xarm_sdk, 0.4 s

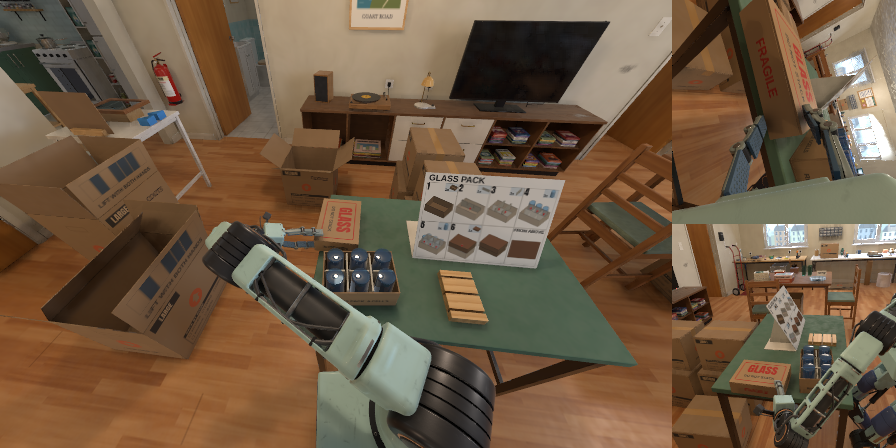R 539 199 39, 25 -90 -35, -7 -37 93, 65. Base. Camera 1 133 666, 70 -2 -72, -3 -100 0
arm.set_servo_cartesian([538.6, 198.6, 39.3, 110.5, -8.8, 12.2])
arm.set_gripper_position(398)
base.move(0.0, 0.0, 0.0)

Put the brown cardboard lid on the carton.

arm.set_servo_cartesian([537.7, 198.9, 78.7, 113.0, -7.3, 13.9])
arm.set_gripper_position(333)
